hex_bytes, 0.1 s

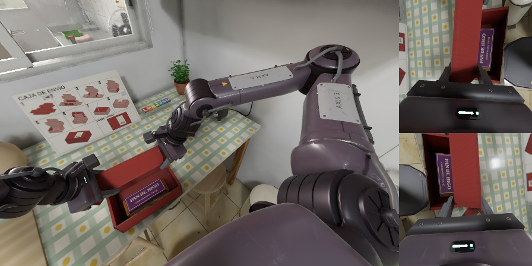R -141 437 299, -51 86 -2, -55 -31 77, 55. L -275 433 205, 18 86 47, 55 31 -78, 51. Base. Camera 592, 0 72 70, 100 0 0

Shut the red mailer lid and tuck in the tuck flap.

7DE7D58428008008007787E182E8448098087FF785800800800
